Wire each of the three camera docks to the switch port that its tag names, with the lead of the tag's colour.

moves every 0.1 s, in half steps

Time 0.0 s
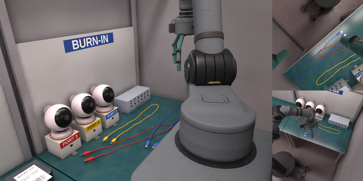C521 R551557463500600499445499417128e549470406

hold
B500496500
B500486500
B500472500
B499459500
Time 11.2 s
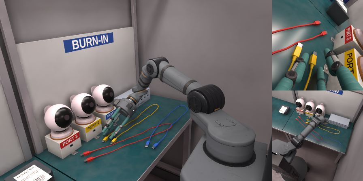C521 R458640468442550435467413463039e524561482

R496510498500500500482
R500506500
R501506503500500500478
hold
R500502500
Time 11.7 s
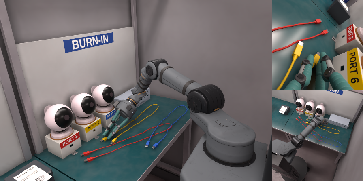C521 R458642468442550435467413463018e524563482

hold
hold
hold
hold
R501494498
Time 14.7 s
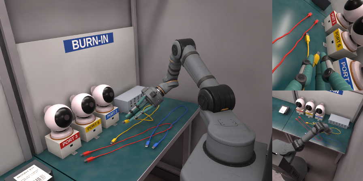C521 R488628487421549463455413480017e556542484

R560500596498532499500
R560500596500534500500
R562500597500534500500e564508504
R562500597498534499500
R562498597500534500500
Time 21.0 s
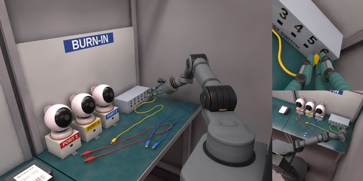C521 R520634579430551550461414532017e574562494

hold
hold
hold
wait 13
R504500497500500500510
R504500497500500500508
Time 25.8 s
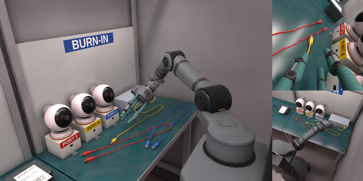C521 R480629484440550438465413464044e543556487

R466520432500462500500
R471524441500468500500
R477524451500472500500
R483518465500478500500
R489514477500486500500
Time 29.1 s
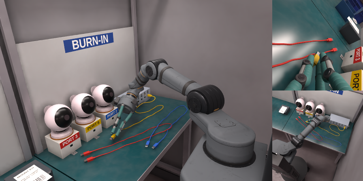C521 R468635464462550422478413455017e524563482

R500490500
hold
hold
hold
hold
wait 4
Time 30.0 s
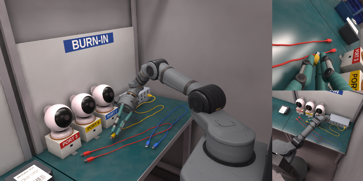C521 R468635464462550422478413455017e524563482

R492496494500504500500
R482492487500510500500
R475488483502518501500
R471488482500526500500
R473492487500532500500
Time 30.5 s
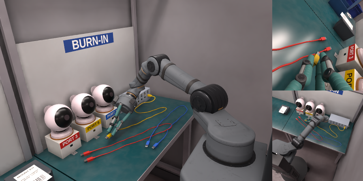C521 R464633461452550428473413458017e526556479

R478496491499536502500
R485498499499538502500
R490500502500540500500
R491500505500540500500
R492500503498538499500
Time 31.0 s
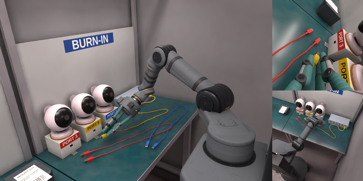C521 R459632460430550449460413470017e532545474

R491500505498538499500
R491502505500538500500e510480469
R493502505500538500500
R493500505500540500500
R493502505498540499500
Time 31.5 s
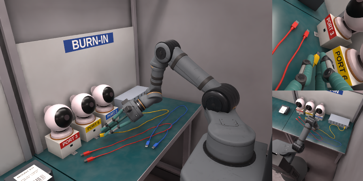C521 R458633461416550477452413487017e533540466

R491502505498538499500
R492500507500540500500
R494500508500540500500
R494502508500540500500
R492502507499540502500
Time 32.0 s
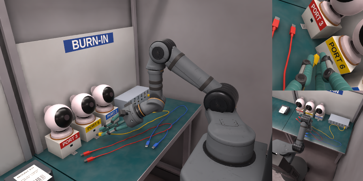C521 R456633463414551507450414505017e526537454

R493502505500540500500
R495502506500540500500
R493500505500540500500
R495502506500540500500
R496500505500538500500
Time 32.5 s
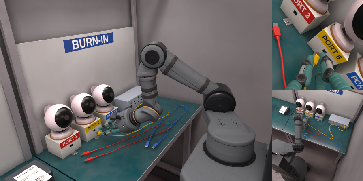C521 R455634464422551537454414522017e516537437

R496500503499532502500
R496500503499522502500
R496502503500514500500
R497500501500508500500
hold
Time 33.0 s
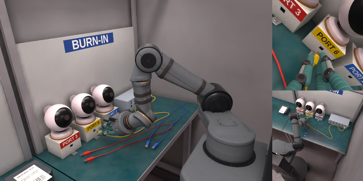C521 R455634465430551551459414530017e511538428

hold
R498500499
hold
hold
hold
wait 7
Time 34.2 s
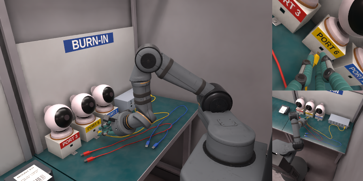C521 R454634465430551551460414531017e511538427

R496500505502500501500
R491500509
R485500513
R481500515503500499500
R482500514
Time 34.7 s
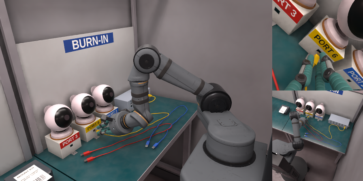C521 R451634468430550552459413529017e510538429

R484500510
R489500508
R493500505
hold
hold
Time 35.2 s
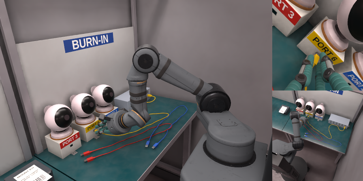C521 R449634469430550552459413529017e509539430

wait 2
R496500503
R489500508
R483500512
R480500515
R475500519
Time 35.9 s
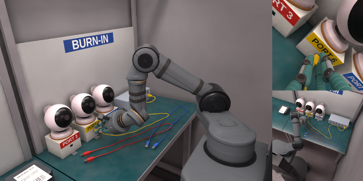C521 R448634470431551551459414529017e509538431

R475500519
R476500517
hold
R479500516
R486500511
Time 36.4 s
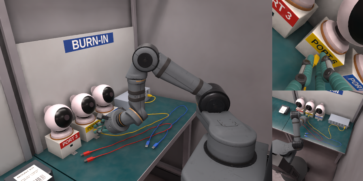C521 R447634470431552551458414530017e509538432

R495500506
R499500502
R505500498501502503500
hold
hold
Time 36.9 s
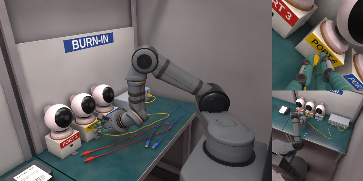C521 R447634470430550552460413529017e509539431

hold
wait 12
R505498498500500500510
R505498498500500500508
hold
hold
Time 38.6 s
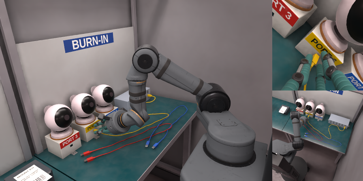C521 R448634470430550552460413529025e509539431

R501500498500500500510
R507496495
R516490490
R529484485500498500500
R544480483500494500509
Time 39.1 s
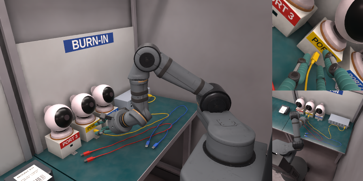C521 R451632468430550551460413529035e512537430

R562480486500488500500
R570484487500480500500
R571490492500472500500
R561498494500466500500
R548500497500462500500
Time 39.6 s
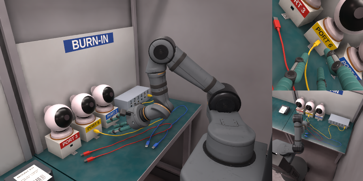C521 R468628465421550537455413520044e526533438

R536500495500462500500
R529500496500462500500
R525500494498460499500
R524500496500460500500
R526500497500460500500
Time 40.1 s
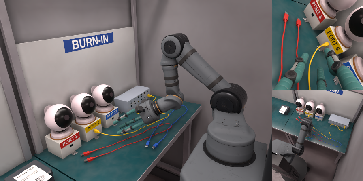C521 R476628463413550507451413504044e541533457

R526502497501460498500e590510517
R528502498501460498500e578512513
R531498495501462498500e539510534
R523502498498462499500e522508542
R521504499500462500500e514514540
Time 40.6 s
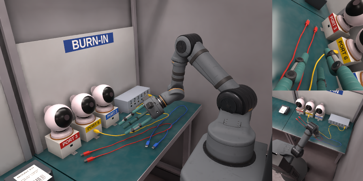C521 R482629462417550477452413486044e555535466

R530500497500462500500e512514535
R529500494501462498500
R526502497501462498500
R526502497500462500500
R527500495500462500500
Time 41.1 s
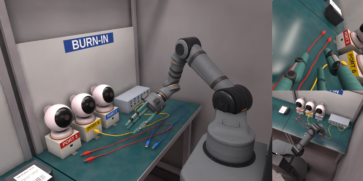C521 R490628461430550450460413470044e556540474

R528502493500462500500
R529502496500464500500
R533506496501464498500
R539510497501462498500
R548518497500462500500
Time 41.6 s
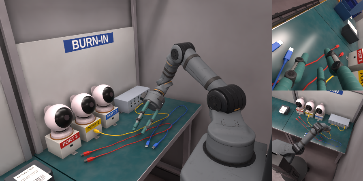C521 R499629460451550429472414458044e552546480

R554524499500464500500
R554524499500470500500
R546522498500476500500
R533516496500482500500
R521510499501488498500
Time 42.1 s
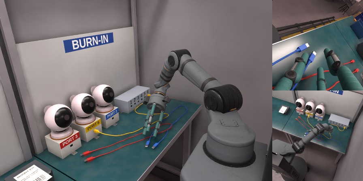C521 R511635460471550418484413453044e550554485

R509504500
R503502499500498500500
R500500500
hold
R496502498500500500487
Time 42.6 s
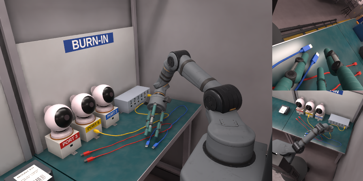C521 R513636460473550418485413452044e550555485

R492508489
R486516482
R485522480
R486524482
R493520488
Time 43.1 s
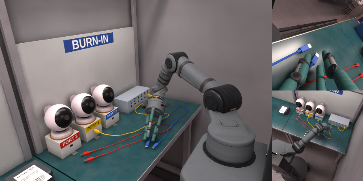C521 R510640456473550417485413452031e547557485

R498514495500500500490
R500508500
R499506502502500501478
hold
hold
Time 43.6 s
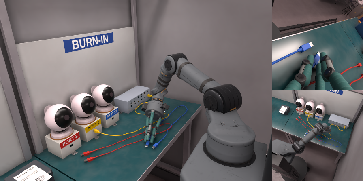C521 R509642456473550418485414452018e546558485

hold
hold
hold
R501498498
R501492498
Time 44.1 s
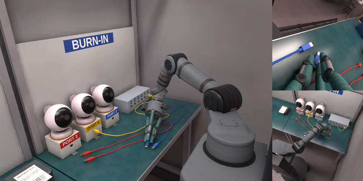C521 R509642455473550418485414452017e546558485

R500482500e508492493
R500472500
R500466500
R500472500498500499500
R500482500
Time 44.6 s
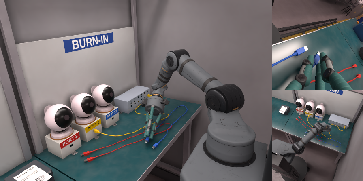C521 R509636455473551418485414452017e548553483

R500492500
hold
hold
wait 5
R499494511500504500500
R499490526500510500500
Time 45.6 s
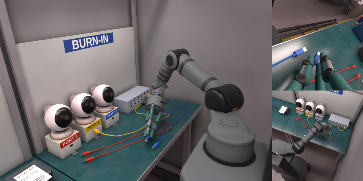C521 R509634456473550418484413452017e548553483

R499484548500518500500
R497480565500524500500
R497478574500532500500
R497482574500536500500
R503486568502540501500
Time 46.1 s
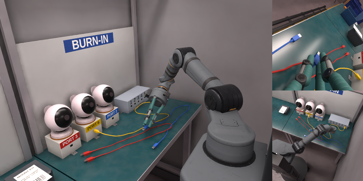C521 R508629473454550427473414458017e557552487

R504492560502540501500
R508496553500540500500
R507500550499538502500
R507500550500538500500
R508500548500538500500
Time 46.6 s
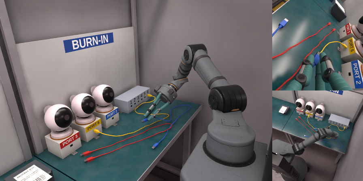C521 R510628488431550448460413470017e570548486

R508500548502538501500
R508500548502538501500e539486483
R508500548500538500500
R511498550500540500500
R509498551500540500500
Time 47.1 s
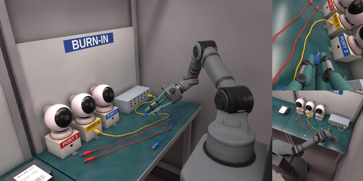C521 R512628501417550476452413485017e579544483

R509500551500538500500
R510500549500538500500
R509498551500538500500
R507498550500538500500
R505502554500538500500
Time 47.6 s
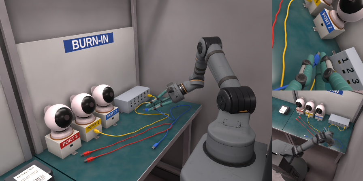C521 R514628514414550506450413503017e582540480

R496506558502540501500
R487508563502540501500
R475514566500538500500
R467518568500538500500
R464518565500534500500
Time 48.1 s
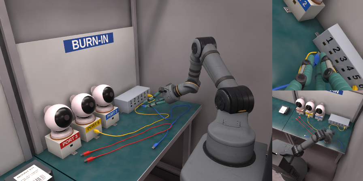C521 R510631531421550536455413520017e574541480

R469516556500530500500
R476510541502522501500
R483506525503514499500
R492502512
R498500504500502500500
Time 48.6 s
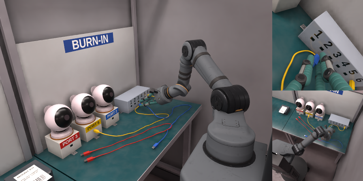C521 R505634541429550549458413527017e565543481

hold
hold
hold
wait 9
R493500505
R483500512501502498500
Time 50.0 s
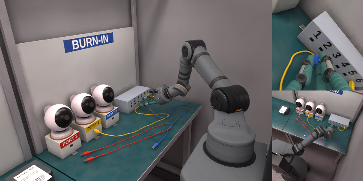C521 R504634541429550549459413528017e565543482

R477502516e487508494
R477500516e489508495
R483498512500500500500e488504501
R488500507
R493500505
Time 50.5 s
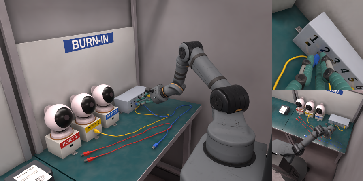C521 R500634544430550550458414528017e562545481

hold
hold
hold
R490500506
R483500512
R478500514
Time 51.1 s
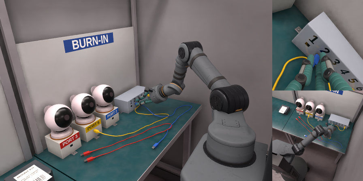C521 R499634545430551549457414529017e561545482

R474500516
R474498516
R477498516
hold
R478498514
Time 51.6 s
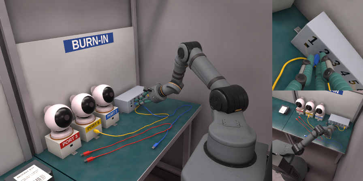C521 R498635546430552549457415529017e560545482

R485498508
R494498504
R498498499
R504498497
R504496495
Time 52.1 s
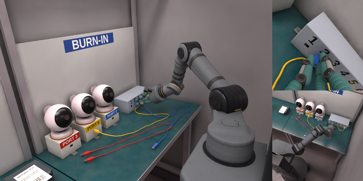C521 R498635545430551550458414528017e561545482

hold
hold
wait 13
R504496495500500500510
R504496495500500500508
hold
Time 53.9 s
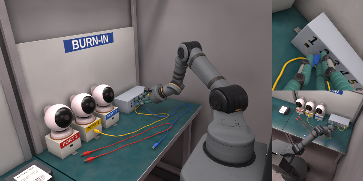C521 R498634545430551550458414528024e561545482

R503500499
R499502502500500500509
R505498498
R510492494
R519486483500498500500
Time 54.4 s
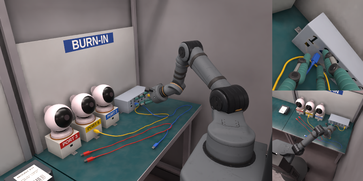C521 R500633544430550550458414528034e562544481

R526480468500496500510
R531480450500490500500
R530480432500482500500
R527488422499474502500
R521494415497466501500
